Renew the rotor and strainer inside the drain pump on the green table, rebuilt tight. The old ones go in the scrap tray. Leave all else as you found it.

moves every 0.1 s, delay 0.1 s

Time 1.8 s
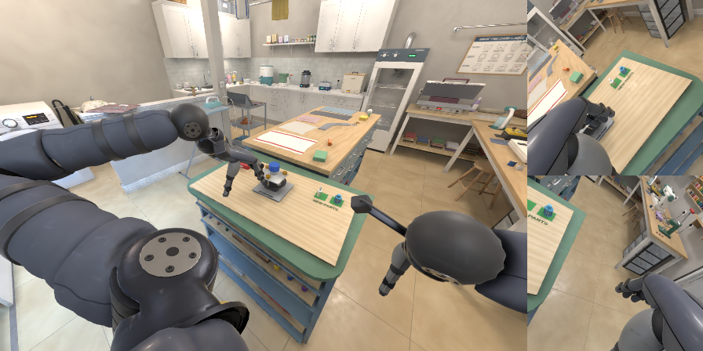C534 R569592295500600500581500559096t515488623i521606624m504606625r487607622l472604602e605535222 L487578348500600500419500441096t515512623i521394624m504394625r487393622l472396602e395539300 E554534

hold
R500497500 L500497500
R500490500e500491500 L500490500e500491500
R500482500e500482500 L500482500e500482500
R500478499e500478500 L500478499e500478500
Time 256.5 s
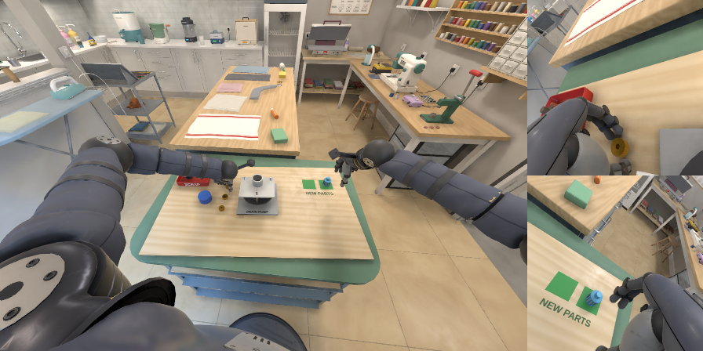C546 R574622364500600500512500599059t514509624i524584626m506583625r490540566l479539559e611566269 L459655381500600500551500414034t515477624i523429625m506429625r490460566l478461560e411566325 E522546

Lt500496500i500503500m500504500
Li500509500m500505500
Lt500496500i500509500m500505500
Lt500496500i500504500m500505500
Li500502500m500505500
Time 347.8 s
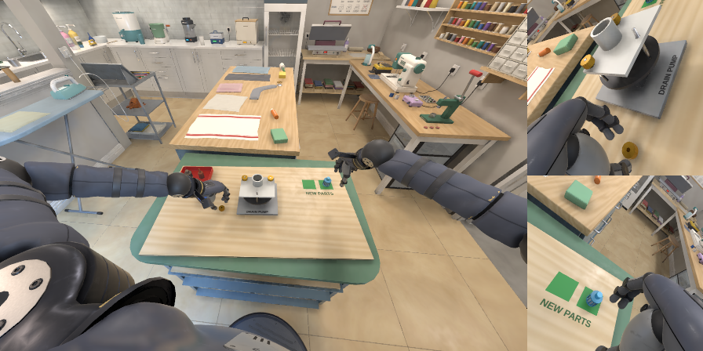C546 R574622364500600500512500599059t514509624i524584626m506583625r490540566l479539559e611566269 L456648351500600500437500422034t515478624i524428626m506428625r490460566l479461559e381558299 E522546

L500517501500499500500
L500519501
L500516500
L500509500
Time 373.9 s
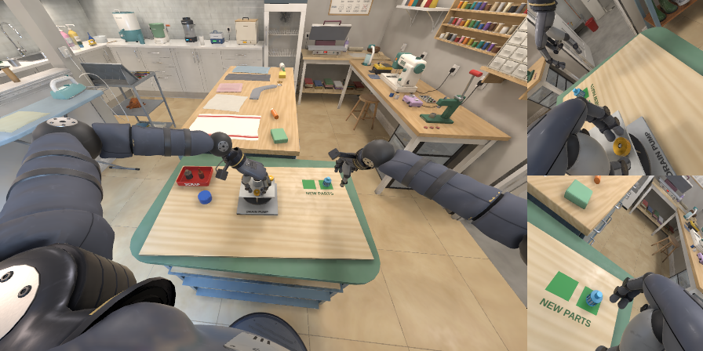C546 R574622364500600500512500599059t514509624i524584626m506583625r490540566l479539559e611566269 L493628351499600500400500496028t515475624i524431625m506431626r490459565l479461559e402552321 E522546

L500503499499473500500e494504496
L500502500500474500500
L500502501501483500500
hold
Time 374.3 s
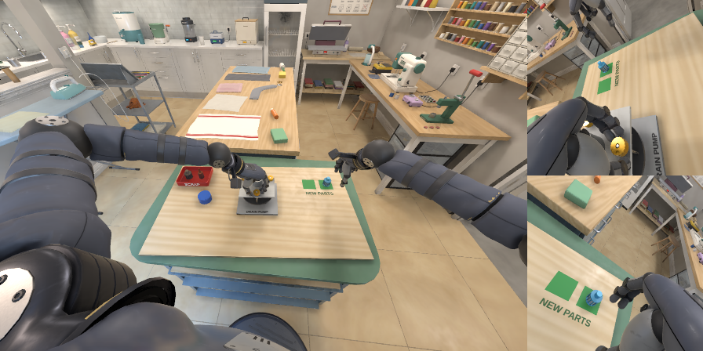C546 R574622364500600500512500599059t514509624i524584626m506583625r490540566l479539559e611566269 L493629351500600500411500454028t515475624i524431625m506431626r490460566l479461559e400552319 E522546

hold
hold
hold
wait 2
L501500500
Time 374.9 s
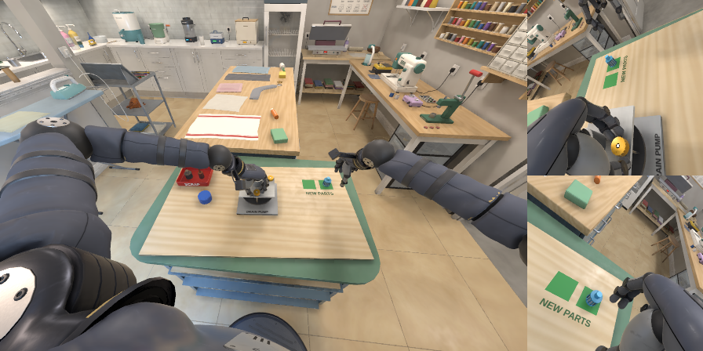C546 R574622364500600500512500599059t514509624i524584626m506583625r490540566l479539559e611566269 L493629351500600500412500452028t515475624i524431625m506431626r490460566l479461559e400552319 E522546

hold
hold
hold
L499500499500501499500t500497500i500505500m500506499
L499500498500502499500
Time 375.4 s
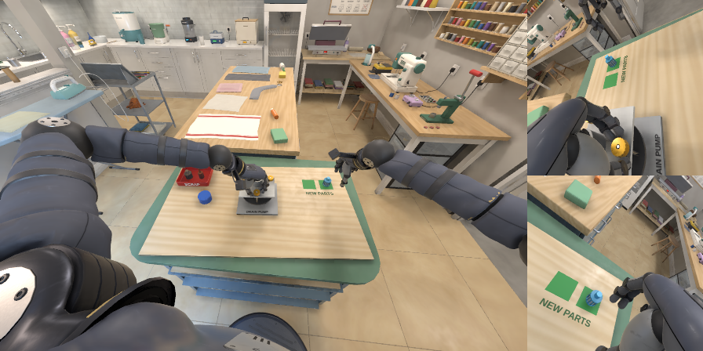C546 R574622364500600500512500599059t514509624i524584626m506583625r490540566l479539559e611566269 L494629351500600500412500452028t515475624i524431625m506431626r490460566l479461559e400552319 E522546

L499500499500503500500t500497501i500505500m500506500
L500500500500503500500t500497500i500504500m500501500
L500500500500502500500t500497500i500501500m500499500
L499500499500504500500i500502499m500502499
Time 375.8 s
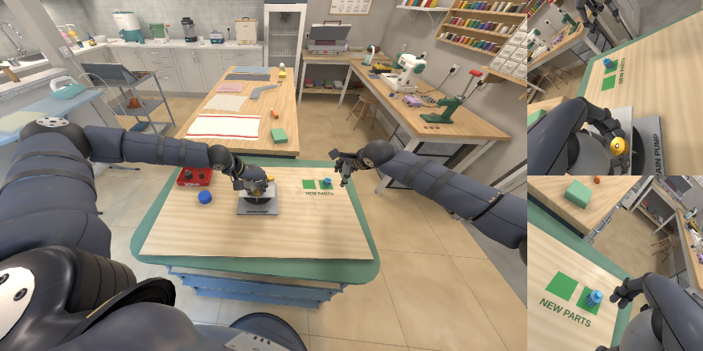C546 R574622364500600500512500599059t514509624i524584626m506583625r490540566l479539559e611566269 L494629351500600500411500455020t515471624i524436626m506436626r490460566l479461559e400552319 E522546

L499500499500514501500t500490497i499505498m500506498r500499498l500499499
R499499500 L499500500500523501500t501483494i498510497m499511496r500500497l501500497
L499501500500528500500t502479492i498512496m499513495l501499497e503510503
L499500500500531500500t502479492i498513496r500500497
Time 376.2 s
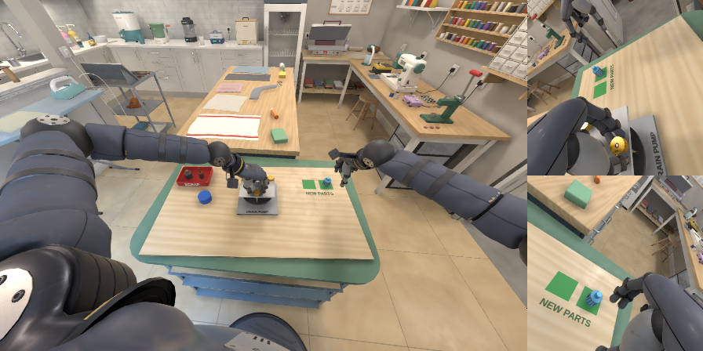C546 R574622364500600500512500599059t514509624i524584626m506583625r490540566l479539559e611566269 L493630351499600500402500479016t516468624i524437625m506437625r490460564l479461557e401553320 E522546

L499500500499533500500t501478492i498513496m500512495r500500497l501499498
L499500500500536500500r500500497l500500498
L500500500500543500500r500500497l500500498
L500500500500550500500t501479492r500500497l500500498e536508520
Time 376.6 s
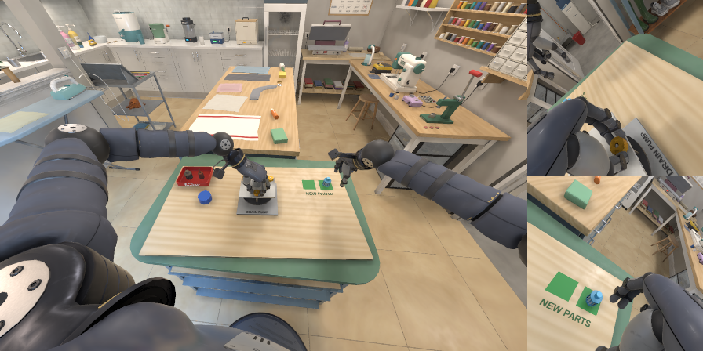C546 R574622364500600500512500599059t514509624i524584626m506583625r490540566l479539559e611567269 L493630351500600500405500530015t516467623i524438625m506437625r490460561l479460555e408559324 E522546

L500500500500554500500t501480493i498512496m499511495l500499498
L500500500500555501500t501481494i498511497m499511496r500499498l500499498
L500500499500555501500t501482494i498510497m500510496e548501516
R501500499 L500500499501555500500t501484495i498509497r499499498l500499499
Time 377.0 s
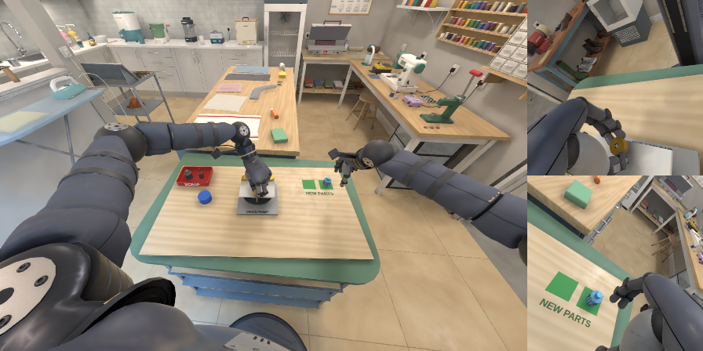C546 R574622364500600500512500599059t514509624i524584626m506583625r490540566l479539559e611566269 L493630351500600500456500590015t515468624i524438625m505438625r491459558l479459552e428561332 E522546

L500500499501555500500t501485495i499508497m500508497r499499499l500499499e544497510
R500500499 L500500499500555501500t501487496i499507498m500507498
L500500500500555501500t499487496i499505498m500505498r500498499e534494504
L500500500500552501500t499488496m500504498
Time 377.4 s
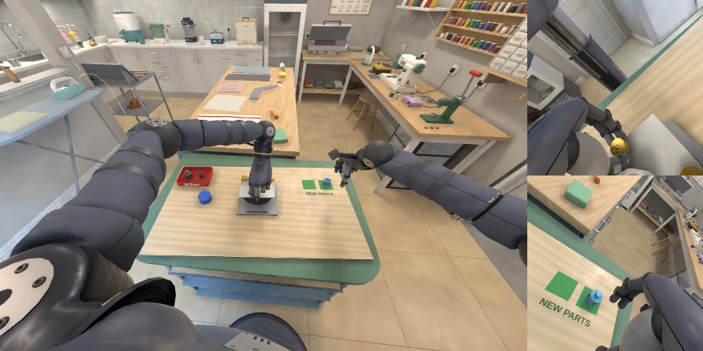C546 R574622364500600500512500599059t514509624i524584626m506583625r490540566l479539559e611567269 L494630351501600500527500596016t516470624i524439625m506439625r490458557l478458551e441560335 E522546

L500500499501544501500t499487496
L500500499501533500500t500485495i499507498m500506497e510491501
L500499499500517500500t501479493i498510497m500509496
Lt501477491i498511496m500511495
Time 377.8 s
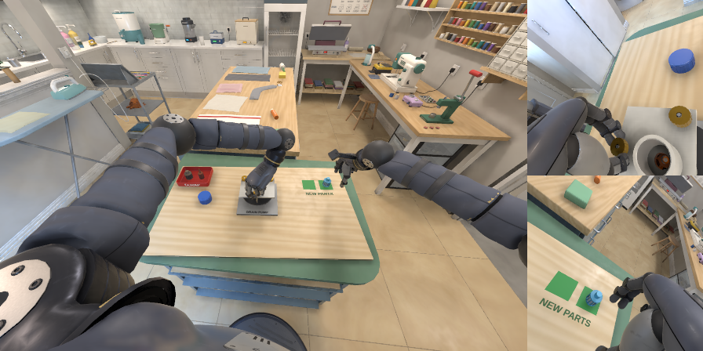C546 R574622363500600500512500599059t514509624i524584626m506583625r490540566l479539559e611567269 L494630351500600500582500557016t516469624i524438625m506438625r490457556l478458551e449557336 E522546

Lt501476491
Li498512496
Lt500484495i499508498m499507497
L499499499501496500500t500496499i500502499m500502499
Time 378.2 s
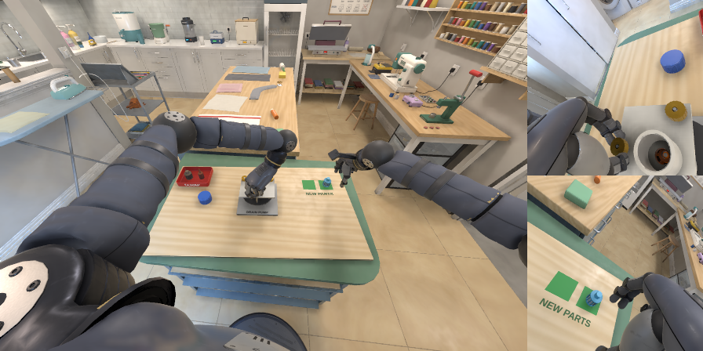C546 R574622363500600500512500599059t514509624i524584626m506583625r490540566l479539559e611567268 L494630351500600500583500556015t516469624i524439625m507439625r490457556l478458551e449557335 E522546

L499497499500488500500t500501500i500499500m500499500
L499492498500470500500t500502500i500497500m500497500
L499490498500455500500t500503500i499496500m500496500
R499499500 L498493498500449500500i500496500m500496500e475502498
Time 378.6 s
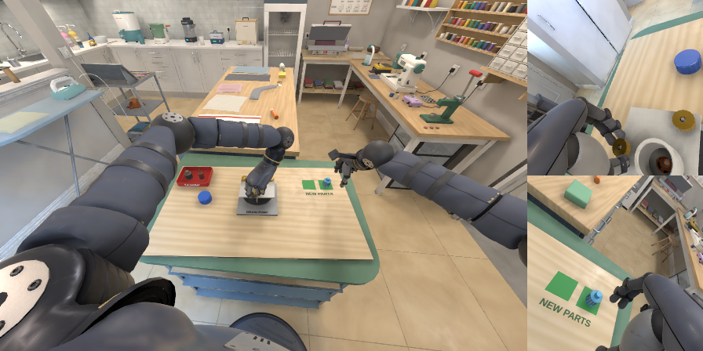C546 R574622363500600500512500599059t514509624i524584626m506583625r490540566l479539559e611567269 L493628351500600500561500579020t515472624i524437625m506437625r490457556l478458551e444558335 E522546

L498497500500448499500i500497500m500496500r500501502l500501501e468502496
R499500500 L500499500500448499500i500497500r500502504l501502503
L501501500500448500500t500501500r500503505l501502506e462503492
L501504500500448500500r500501506l501502504
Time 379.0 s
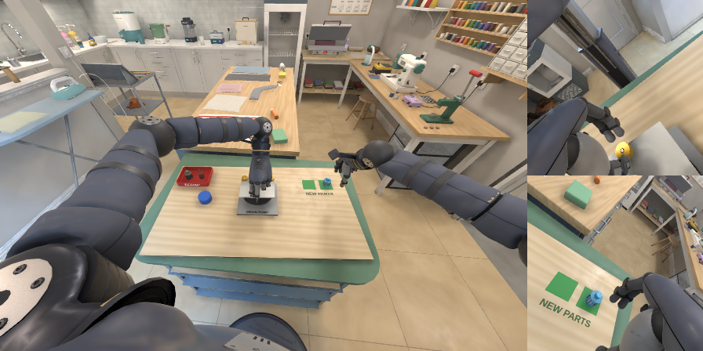C546 R574622364500600500512500599059t514509624i524584626m506583625r490540566l479539559e611567269 L494627350500600500487500599026t515474624i524432625m506432625r490459559l478460553e430559333 E522546

L500505501500449499500t500501500l500500502e458500487
L499504501500449499500r500500504l500500502e456497483
L499501501501448500500r500500502l500500502e456495480
L500500500501449500500r500500502l501501502
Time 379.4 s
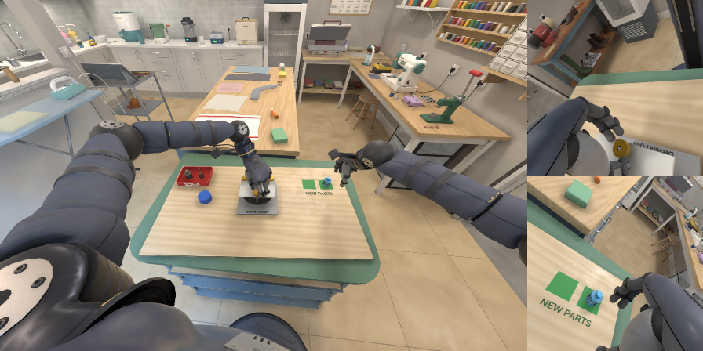C546 R574622363500600500512500599059t514509624i524584626m506583625r490540566l479539559e611567269 L494628351499600500427500568027t515474624i524432625m506432625r490459564l478461557e416559328 E522546

R501500499 L500500499501453499500l500500502e470488483
Re500499500 L500501499501460499500e480482488
L501502499500467499500
L501503499500471499500
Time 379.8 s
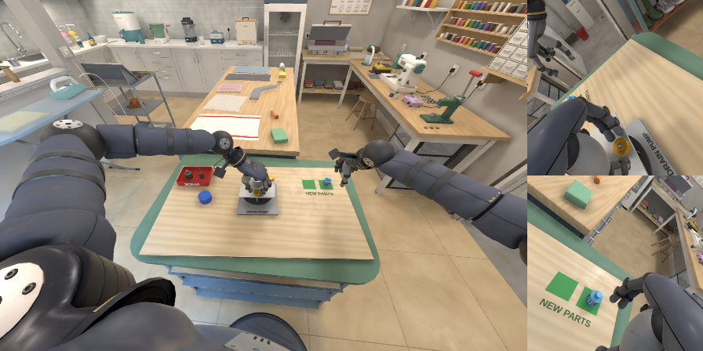C546 R574622364500600500512500599059t514509624i524584626m506583625r490540566l479539559e611567269 L493628351499600500400499499028t515474624i524432625m506432625r490459566l478461559e403552321 E522546

L500503499500472500500
L500503499499472500500e494505496
L500502500500476500500
L500500501500487500500
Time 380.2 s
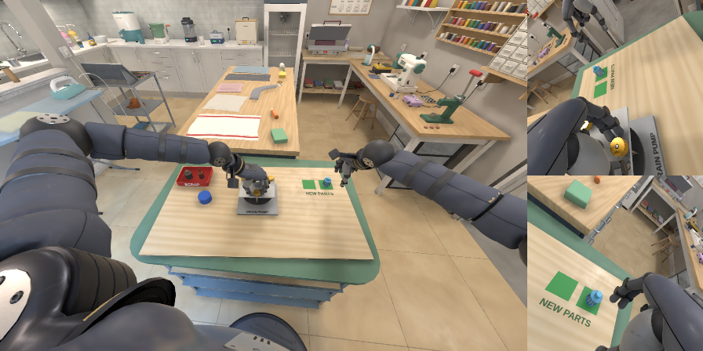C546 R574621364500600500512500599059t514509624i524584626m506583625r490540566l479539559e611566269 L494629351500600499409500459028t515474624i524432625m506432625r490459566l478461559e400552319 E522546

hold
L500501500500499500500
hold
hold
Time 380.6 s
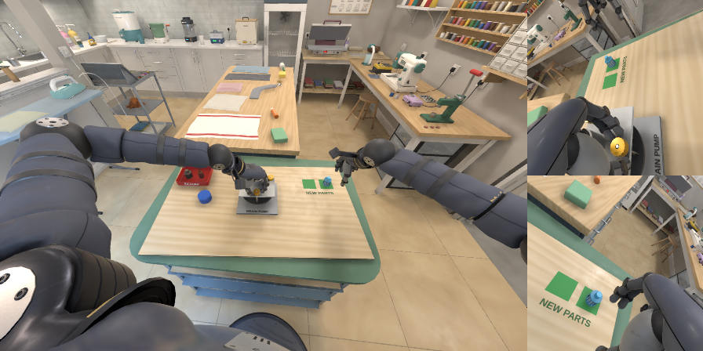C546 R574621364500600500512500599059t514509624i524584626m506583625r490540566l479539559e611566269 L494629351500600500412500452028t515474624i524432625m506432625r490459566l478461559e400552319 E522546

L499499500500501500500t500496500i500504500m500504500
L499499501500502500500
L499499501500503500500t500496500i500504500m500504500
L500500500500503500500t500496500i500504500m500504500
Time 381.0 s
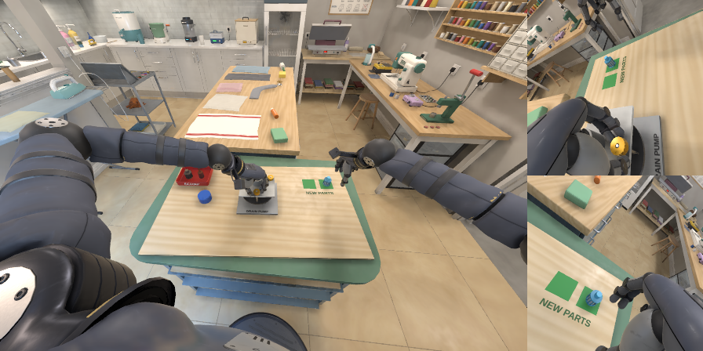C546 R574621364500600500512500599059t514509624i524584626m506583625r490540566l479539559e611566269 L493629351500600500411500454021t515471624i524435625m506435625r490459566l478461559e400552319 E522546

L500500500500503500500t500496499i500502499m500502499
L500500499500504500500t501487496i499506498m500505498r500500498l501500498
L499500499500513500500t502478492i498510497m499509496r500500497
L500500500500523500500t502478492i498511497m499510496l501499497
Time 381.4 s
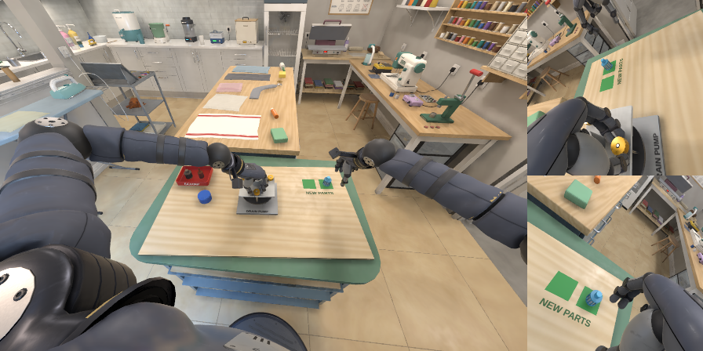C546 R574621363500600500512500599059t514509624i524584626m506583625r490540566l479539559e611566269 L493629351500600500408500460017t515468624i524436625m506437625r490459565l479461559e400551319 E522546

L500500500500529500500t502479492i498513496m499512495r500500497
L500500500500532500500t501479492r500500497l501500498
L500500500500534500500l500500498
L500499500500537500500r500500497l500500498
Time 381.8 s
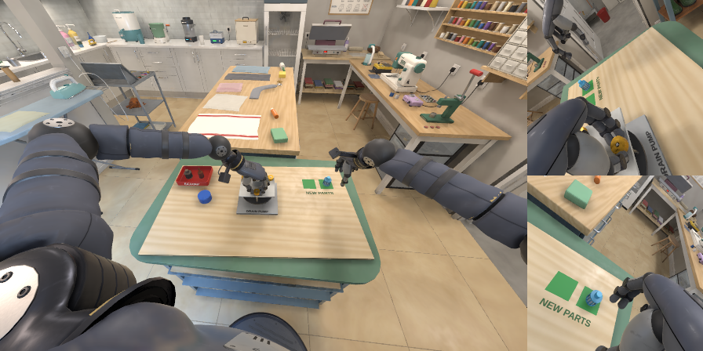C546 R574621364500600500512500599059t514509624i524584626m506583625r490540566l479539559e611566269 L493629351500600500400500497015t516467623i523436625m505438624r490459562l479460556e402554321 E522546

L500499499500544500500
R499499500 L500500499501551500500m501510496r500499497l500499498e534509518
L500499499501554500500
L500499499500555500500e547503519
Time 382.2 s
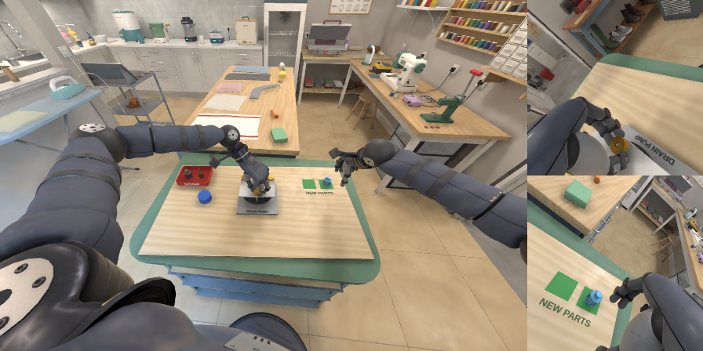C546 R574622364500600500512500599059t514509624i524584626m506583625r490540566l479539559e611566268 L493630351500600500425500566015t516467623i523436625m506438625r490459558l479459553e418561329 E522546

L499500499500555501500t500479492r499499498l500499498
L499499499500555501500e546499512
L499499499500555501500
L499499499500555501500e536495505
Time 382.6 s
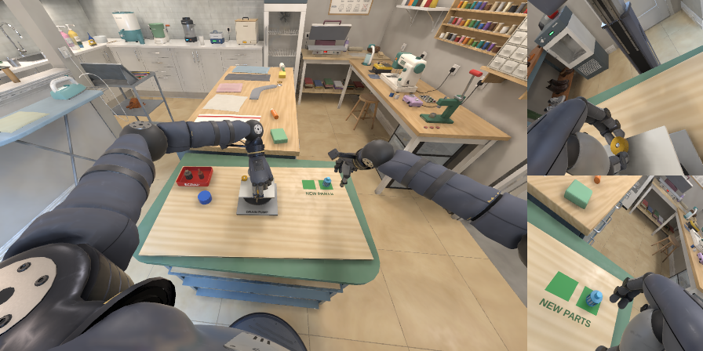C546 R574622364500600500512500599059t514509624i524584626m506583625r490540566l479539559e611567269 L493630351501600500499500600015t516468624i523437625m506438625r490458556l478458551e437561334 E522546

L499500499500555501500
L499499499500551501500t500480493i499510497m499508497r500499500e523490502
L498499499500543500500
R499500499 L498499500500531500500i499509497
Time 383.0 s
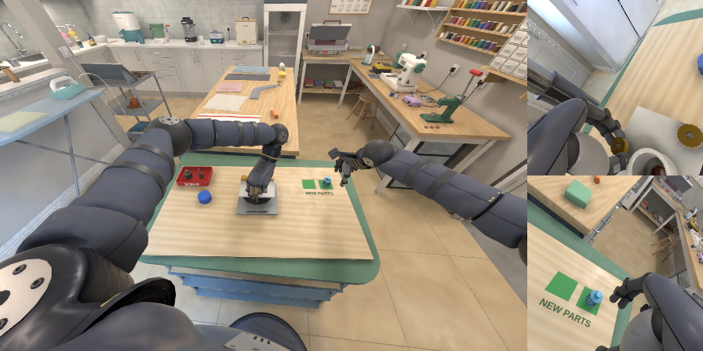C546 R574622364500600500512500599059t514509624i524584626m506583625r490540566l479539559e610566269 L493629351500600500570500572015t515468624i524438625m506438625r490458556l478458551e447558335 E522546

L499499500500515500500t501481493
Li499508498
Lt501482494
Lt501480493i498508497
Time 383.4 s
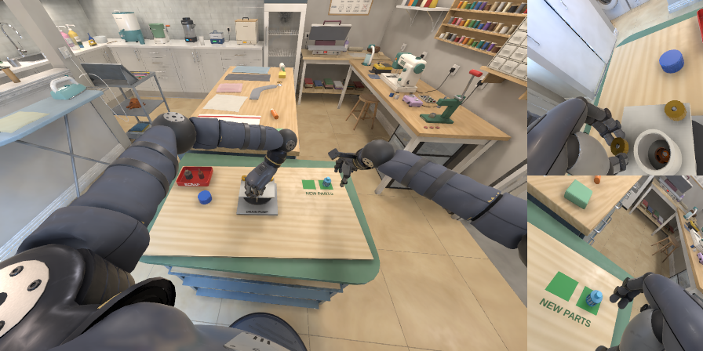C546 R574622364500600500512500599059t514509624i524584626m506583625r490540566l479539559e611567269 L494630351500600500583500555015t514468624i524438625m505438625r490457556l478458551e448557336 E522546

L499499499500498500500t501488496i499505498m500505498
L499499499500495500500t500498500i500501500m500501500
L498497499500485500500t500501500i500499500m500499500
R500499499 L498492498500467500500t500502500i500497500m500497500e488499499
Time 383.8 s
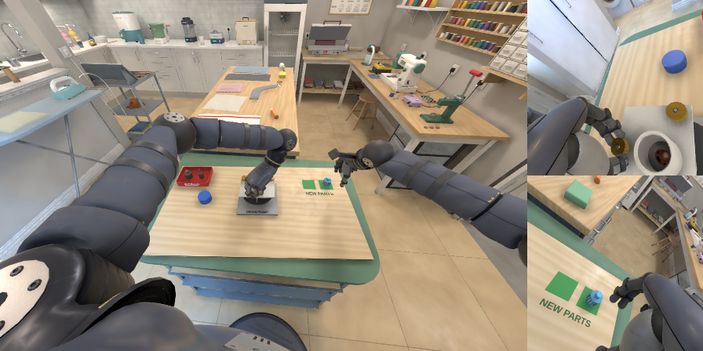C546 R574622364500600500512500599059t514509624i524584626m506583625r490540566l479539559e611567269 L493629351500600500577500563019t514471624i524437625m505438625r490457556l478458551e448558335 E522546

L499490498500453499500t500502500i500496500m500496500
L499493499500448499500t501502499i500496500m500496500
L500498499500448500500m500497500r500502502l500501501e471505497
L501499500500448500500t501502500i500498500m501498500r500501504l500501503
